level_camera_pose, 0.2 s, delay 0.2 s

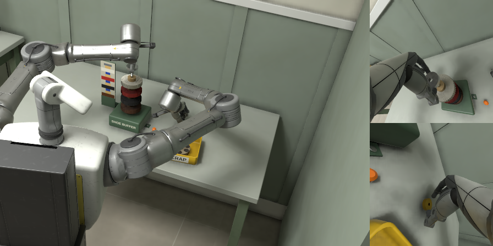R 118 1167 1536, 48 88 2, -4 0 100, 24, tips 15 22 123, 17 78 124, 7 47 80, -11 44 71. L -129 907 1545, 0 100 0, 15 0 -99, 26, tips 15 -21 122, 17 -77 124, 7 -49 68, -11 -47 60. Base. Camera 1929, 6 60 79, 99 -10 0
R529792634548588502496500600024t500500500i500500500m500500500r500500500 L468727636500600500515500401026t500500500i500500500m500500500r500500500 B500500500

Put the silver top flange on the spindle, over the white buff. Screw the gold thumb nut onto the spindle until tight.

R530795634548588502496500600015t501506499i501494500 L468735636500600500515500401011t503479494i504522492
